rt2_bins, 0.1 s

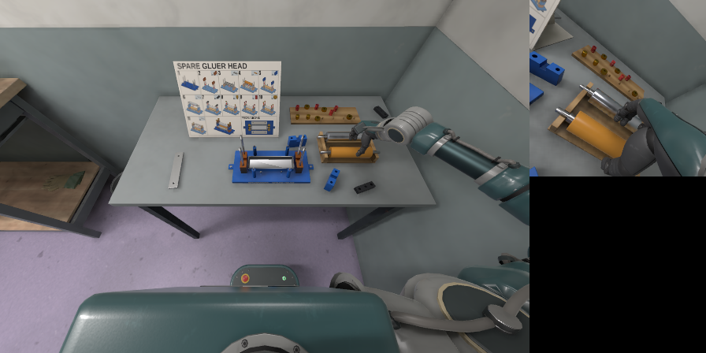R 553 -346 94, 0 0 -100, 100 -2 0, 61, tips 15 9 124, 24 85 125, 7 85 125, -10 40 66, -21 39 60. Base. Head 0 60. Camera 120 -5 606, 50 0 -86, 0 -100 0

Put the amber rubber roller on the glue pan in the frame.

0 130 128 125 128 128 128 92 128 128 128 128 128 128 128 128 128 128 128 128 128 128 128 128 128 128 128 128
